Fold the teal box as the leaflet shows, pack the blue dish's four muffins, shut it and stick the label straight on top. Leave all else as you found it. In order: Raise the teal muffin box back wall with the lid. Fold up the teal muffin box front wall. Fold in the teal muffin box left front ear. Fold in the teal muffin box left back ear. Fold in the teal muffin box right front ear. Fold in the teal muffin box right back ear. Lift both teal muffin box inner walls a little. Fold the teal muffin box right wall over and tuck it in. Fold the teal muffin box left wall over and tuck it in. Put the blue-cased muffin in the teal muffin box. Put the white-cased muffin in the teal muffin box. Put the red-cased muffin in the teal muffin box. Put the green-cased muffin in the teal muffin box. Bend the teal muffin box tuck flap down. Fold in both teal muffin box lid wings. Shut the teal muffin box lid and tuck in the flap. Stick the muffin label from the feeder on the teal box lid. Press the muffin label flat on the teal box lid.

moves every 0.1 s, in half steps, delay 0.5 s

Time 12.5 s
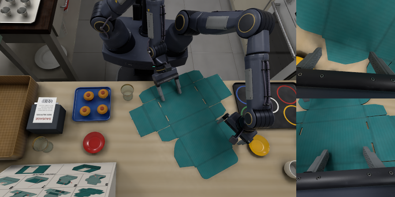C566 R542719347535562429410500456080e514614424 L603717304499600505435496576110e598626372

L488498512
L487498510503502501500
hold
R493522504
L488500507
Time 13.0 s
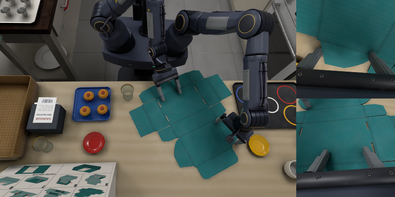C566 R542719347535562429410500456080e514614424 L603721305500600504437496578110e599626372

L490500506
L492500502
L496502498
L500502496
L501502495
L497502499
L491504505
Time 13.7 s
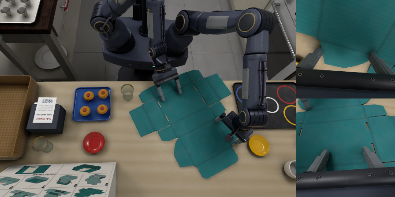C566 R542719347535562429410500456080e514614424 L603721306501600504437497577110e598625372

L488504507
L487502510
hold
L489502509
hold
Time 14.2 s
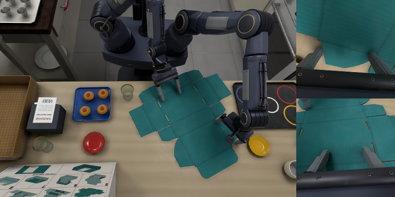C566 R542719347535562429410500456080e514614424 L603721306500600505437496578109e598626372

hold
L488496507499500514500
L488490507496498525500
L490486506492498535500
L491482505492498537500
L491482505491498540500
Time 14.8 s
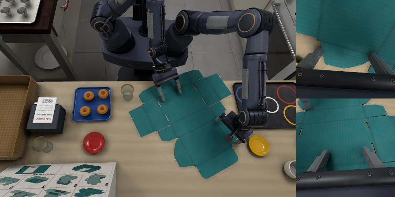C566 R542719347535562429410500456080e514614424 L603721306501600504437498577110e598625372

L492480502491496540500
L492482502493494536500
L491480501497490534500
L490480499506484526500
L488480495514478520500
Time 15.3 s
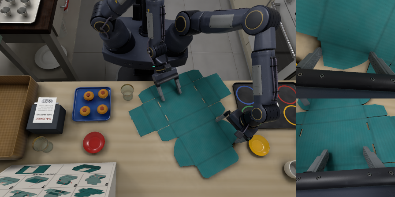C566 R542719347535561429410501456080e513614424 L602719306478597497437488576110e605626377

L490478494521478516500
L491472493524484516500
L495462496525492523500
L498452501524500525500
L498438508520504523500
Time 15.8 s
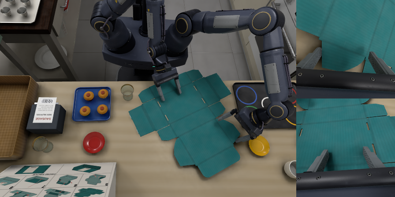C566 R542719347535562429410500456080e513614424 L602715306454588491436474572110e613630381

L496432514515508517500
L491428524506510510500
L487428533499512505500
L482428548494518497500
L477438560489522490500
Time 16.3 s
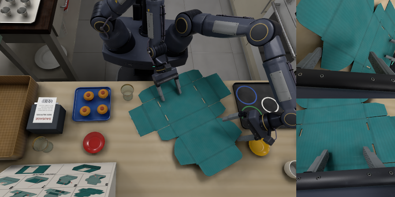C566 R542719347535562429410500456080e513614424 L601705304439579504436447556110e613637374

L473452569487522482500
L470464576487524478500
L471478573486524476500
L472488570483522475500
L473496569482520473500
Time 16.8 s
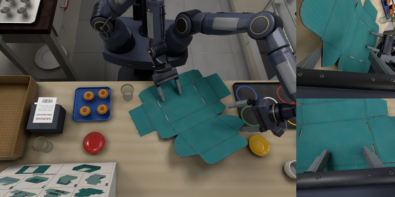C566 R542719347535562429410500456080e513614424 L599689311435575512445443560110e612632377

L474498571481518472500
L475504575478516474500
L477510579476514475500
L477516583479510480500
L473522588482508485500
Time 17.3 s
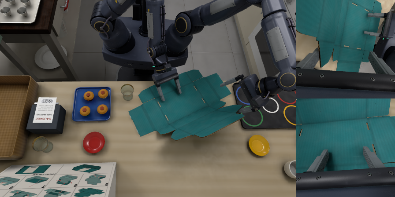C566 R542719347535562429410500456080e514614424 L592681331456589511449465579110e604613397

L465528590490506492500
L459534589498502497500
L460540582e452496556
L464546572
L468548560
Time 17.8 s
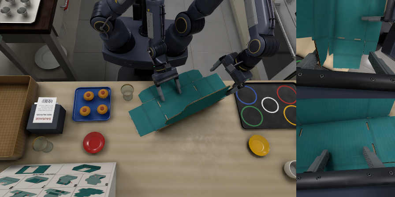C566 R542719347535562429410500456080e514614424 L586683350478597496455493589110e591600422

L475542545
L484530528
L493510511
L507478484
L518450459
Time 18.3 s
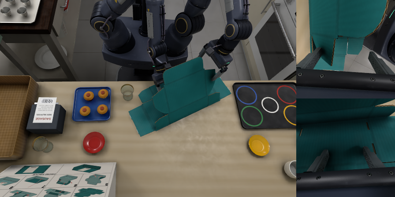C566 R542719347535562429410500456080e514614424 L578692370480598493456497590110e577598441

L529440434
L535446421
R495518503 L543460412
R493512504506500503530 L551474410
R490498499510500506500 L565490420
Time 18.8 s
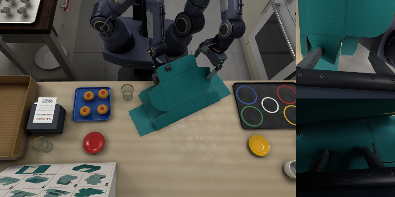C566 R542719347535562429410500456080e514614424 L576695374480598494456497590110e575598444

R486482492516500507500 L573500439
R486470476523502512500 L568508465500492496500
R482468466529502513500 L551510488502484492500
R482474466526500513500 L527510503505474488500
R485482474519500509500 L505508509506468487500
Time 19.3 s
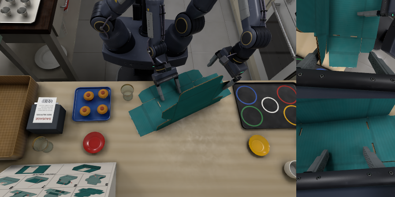C566 R542719348535563430410500456080e513614424 L587684353480598494456496590110e585598431

R493490488510500506500 L493508511507466484500
L491506512507466484500
L491506512508470486500
L492506510506472487500
L495504508505482492500
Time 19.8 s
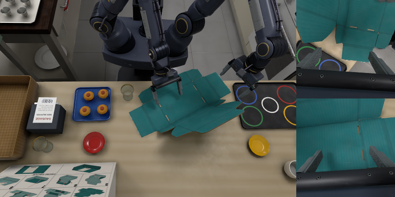C566 R538713341527579444410500456110e501606418 L600686347486599495445496583110e592601421

L498502504502492496500
hold
hold
hold
hold
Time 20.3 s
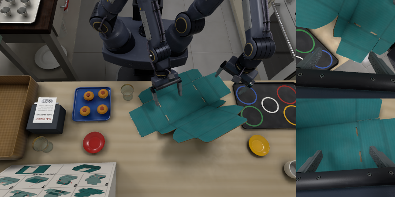C566 R538712340526581447410500456110e500606417 L598688349499600499424500565110e591600422

hold
L497500502
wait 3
R497498499 L498498501
R495498499 L496498498 B499500502
R492498495502502499500 L492500491 B498499505
R489500493500504500500 L489500485500502500500 B496499507
R487500489500504500500 L487498482500504500500 B495499509
R484500489500504500500 L487498478500506500500 B494499511
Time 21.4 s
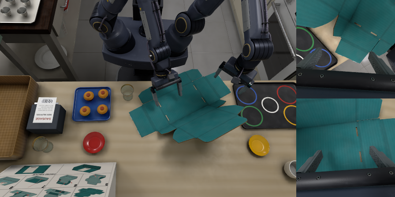C566 R538713340526581447410500456110e500606417 L598689349500600500423500563110e591600422

R484498484500506500500 L484498472500506500500 B494498514
R478498478500508500500 L480498466499506498500 B492498516
R475498477500508500500 L479498464499506498500 B491498517
R474498476500508500500 L477498460500508500500 B490498519
R474498476500508500500 L476500459498508501500 B490497521
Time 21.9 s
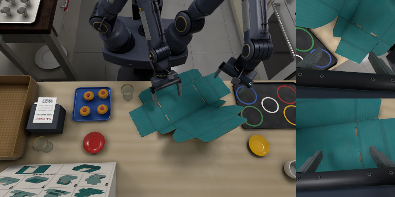C566 R537713339525581447410500457110e500606416 L598689349500600500422500563110e593601422

R470500473500508500500 L473500453498510501500 B490497522
R469498472499508498500 L472498452500510500500e519520457 B489497523
R468498470499510498500 L471498450500510500500e518522452 B488497524
R468498470500510500500 L473498451500508500500 B488496524
R468498470500510500500 L471496450499510498500 B488496524
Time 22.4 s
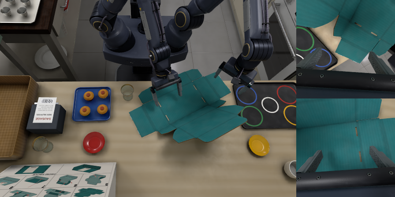C566 R538712340525581447410500457110e500606417 L598689349500600500422500563110e596604423

R466500466500510500500 L469498447499510498500 B488497525
R467498468498510501500 L469498447498510501500 B488497525
R468498470498510501500 L472500449498510501500 B488497525
R468500470500510500500 L472500449500510500500 B488497525
R469498472500510500500 L470498453499508498500 B488497523
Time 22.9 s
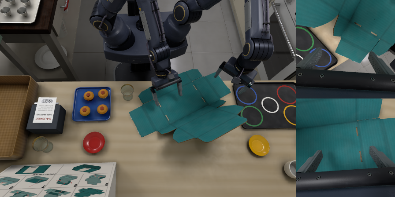C566 R538712340526581447410500457110e499606417 L598689350500600500422500563110e601608425

R472498472500508500500 L473498453500508500500 B489497522
R473498474500508500500 L475498457500508500500 B490497521
R474500476499508498500 L478498459500508500500 B491497520
R476500479499506498500 L480498466499508498500 B492498517
R479498480500506500500 L481498467500506500500 B492498516
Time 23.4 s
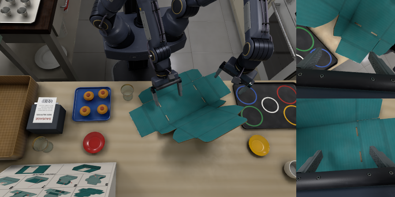C566 R538713340525581447410500457110e499607418 L599689350500600500423500563110e602614426

R481498483500506500500 L481498472498506501500 B493498514
R485498486 L486498476 B494498512
R486498488500504500500 L486498480499504498500 B495499509
R490498492 L490500487 B496499507
R494500497 L493498492500502500500 B498500505
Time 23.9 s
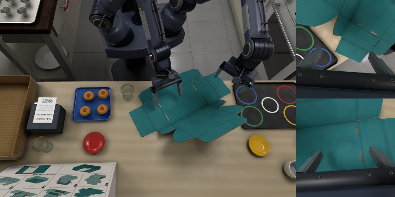C566 R538713340526581447410500456110e499607418 L599689350500600500422500563110e601618427

hold
hold
R498498501
hold
L498498501
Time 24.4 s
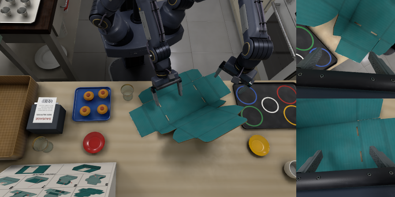C566 R538713340526581447410500456110e499607418 L598689350500600500422500563110e599621428

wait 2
R496500493512500505500 L475510517491486501460
R494500482523500512500 L452524533480472502460
R492498475533498517500 L434534546473460502460
R491498473537498520500 L425540551472456503460
R489498469540498521500 L422540553470454504460
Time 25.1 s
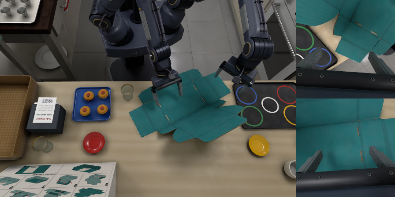C566 R538713340526581447410500456110e499607418 L599689350500600500422500563110e599621428

R490500471540498521500 L422540553470454504460
R490502471539498519500 L423540550470454504460
R490506476536498518500 L422540548470454504460
R493514483526500513500 L427536545473458505467
R496522493515500505500 L435530540477464504500
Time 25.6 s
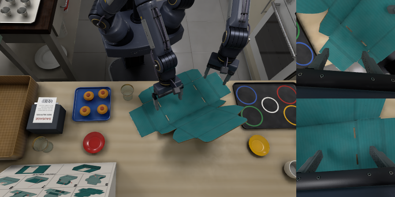C566 R537713334515594469411499455110e498610409 L585697359501598481408509537069e597612441

R498524497506500503500 L442526536479466503500
R497522499 L445524532480466502500
R500520500 L445524532479466503500
R498518501 L444528535479466503500
R498520501 L447536540476464503500
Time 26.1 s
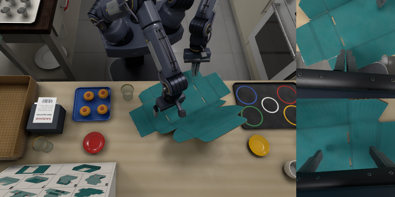C566 R535714328501600497411500454110e502621393 L568706370510591460401511500004e586603450

R498518501 L456544540476466503500
R498514501 L471552529482476501500
R498516501 L490552511488488500500
L506540490489496497500
L513526479485498495500
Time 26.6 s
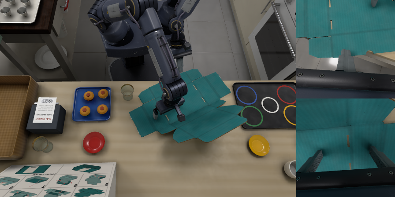C566 R535720328500600500411500454110e503625390 L553714380523582447406505467000e574602443

L514512473482498492500
L513498474483500491500
L509482481487500494500
R498516501500500500500 L506470487494500497500
L506458490496500498500
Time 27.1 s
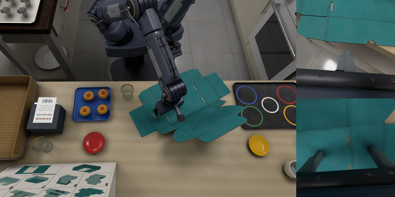C566 R535721328500600499411500454110e503625389 L548725384531574441411501454000e560609422

L507450484500500500500
L510446478506500503500
L516448472516500507500e540458583
L518454468523500512500e538462584
L518462464531500517500e538476568
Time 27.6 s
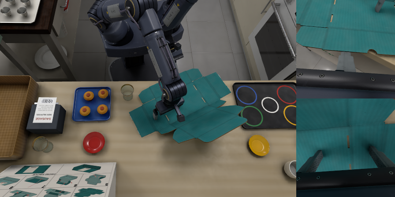C566 R535721328500600500411500454110e503626389 L551724378535565433412500453000e558613417

L520470458533500520500
L519478454532500518500
L522488450533500517500
L520500451532502518500
L521508457529502518500
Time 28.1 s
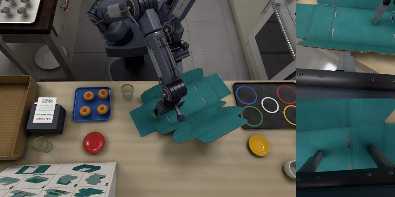C566 R536721327500600499411500455110e504626389 L554713373533573440412501453000e567603434

L518512464525500515500
L510510478515500510500
L504506486508500505500
hold
L500500496501500502500
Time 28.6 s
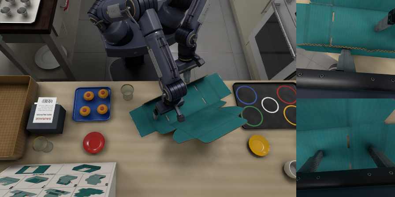C566 R536721327500600499411500455110e504626389 L560709361518593467412501453000e576605436

hold
L499498498
hold
hold
hold
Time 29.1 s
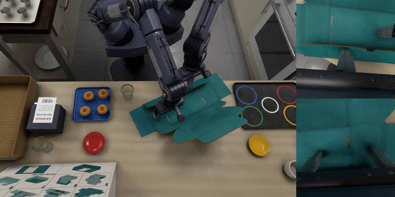C566 R536721327500600499411500455110e504626389 L562711357513597478412501453000e581610429

L508492521497502499500
L516486546
L521488571500502500500
L522494577
L529504578
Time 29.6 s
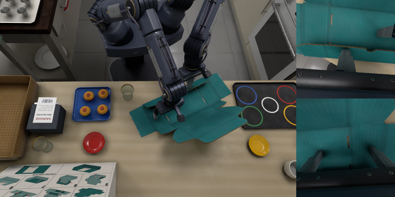C566 R536721327500600499411500455110e504626389 L562711357512597478412500453000e581610429

L539512570
L547516556
L547516537
L542514505
L533512474
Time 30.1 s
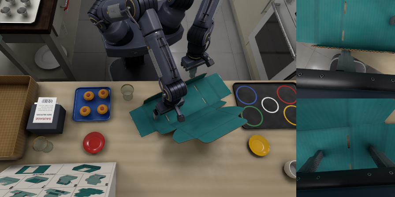C566 R536721327500600499411500455110e504626389 L567709371512597477411500455000e583605440

L524508451
L517504441
L505506437
L490508439
L469504444
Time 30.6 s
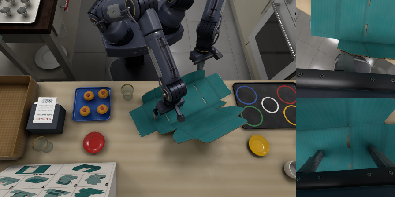C566 R536721327500600499411500455110e504626389 L579713380512597477411500455000e586604450

L454504453e490516455
L444506468
L439508483
L439508499
L446508511
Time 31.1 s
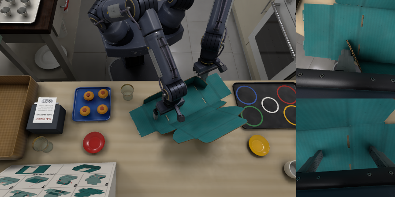C566 R536721327500600499411500455110e503626389 L581714367512597478411500455000e588608439

L457506518
L471504517
L491498496
L512490472
L534486455498500504500
